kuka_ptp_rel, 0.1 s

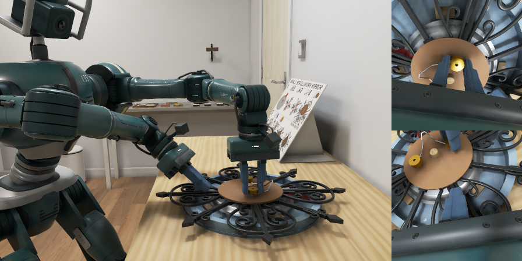R joints 91 2 -107 104 -144 80 103, 475 97 848, 75 16 -65, 20 -98 0, 0. L joints 91 17 -93 58 -88 88 -12, 592 114 857, 1 0 -100, -81 -59 0, 25. Torso joints 290. Base. Camera 852 -571 1148, -50 84 -20, 86 51 -3

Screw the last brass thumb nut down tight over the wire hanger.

L: PTP_REL {A1 0.01, A2 -0.24, A3 -0.02, A4 -0.17, A5 -0.26, A6 0.26, A7 -11.43}
L: GRIP(0.3)
